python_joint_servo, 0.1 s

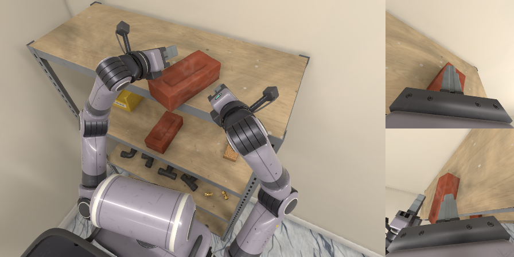R joints 128 10 -33 72 68 -101 -100, 397 -51 1583, 77 54 -34, 15 -67 -73, 0. L joints 139 15 -54 63 61 -96 -119, 452 123 1616, 95 -15 -27, -3 -91 42, 0. Torso joints 422. Camera -19 -184 2004, 52 27 -81, 45 -89 -1
right.servo_j([2.236, 0.167, -0.577, 1.254, 1.180, -1.760, -1.741])
right.gripper.move(0.000)
left.servo_j([2.424, 0.256, -0.949, 1.094, 1.073, -1.678, -2.073])
left.gripper.move(0.000)
torso.move(0.422)

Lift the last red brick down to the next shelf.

right.servo_j([2.243, 0.133, -0.597, 1.283, 1.145, -1.749, -1.660])
left.servo_j([2.265, 0.467, -0.803, 1.322, 1.185, -1.552, -2.152])
